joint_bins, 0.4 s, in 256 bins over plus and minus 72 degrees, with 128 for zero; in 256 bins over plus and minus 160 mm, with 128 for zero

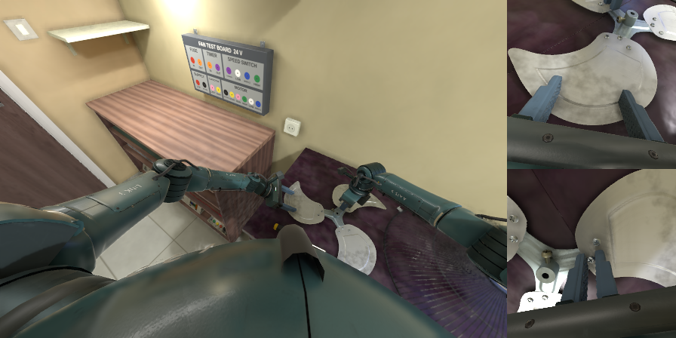R joints 53 35 -75 62 -114 70 -23, 518 -278 772, 0 0 -100, 77 -64 0, 11. L joints 58 9 -110 46 -9 29 -111, 503 -67 768, 12 -82 -55, -99 -14 0, 72. Torso joints 468. Base. Head 11 49. Camera 102 16 1394, 65 13 -75, 20 -98 0

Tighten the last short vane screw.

128 129 128 130 128 128 129 25 128 128 128 128 128 128 128 168 128 128 128 128 128 128
